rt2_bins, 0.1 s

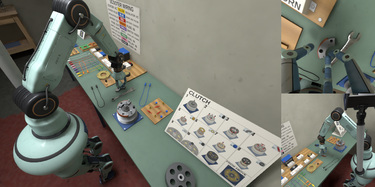R 425 140 49, -1 0 -100, 3 -100 0, 31, tips 0 -50 147, 9 5 147, -9 5 147. Base. Camera 109 -535 736, 41 55 -73, 79 -61 -2

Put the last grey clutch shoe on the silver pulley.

0 128 127 126 129 127 124 199 128 128 128 128 128 128 128 128 128 128 128 128
